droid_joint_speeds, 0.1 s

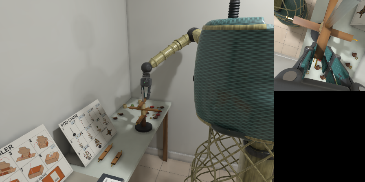R joints 109 63 46 115 95 55 -51, 619 -331 244, -2 18 -98, 99 11 0, 25. Torso joints 812. Base. Camera 49 1016 803, 41 -85 -33, -91 -42 -4

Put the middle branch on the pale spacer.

[0.00, 0.00, 0.00, 0.00, 0.00, 0.00, 0.00, 1.00, 0.000, 0.000, 0.000, 0.00]
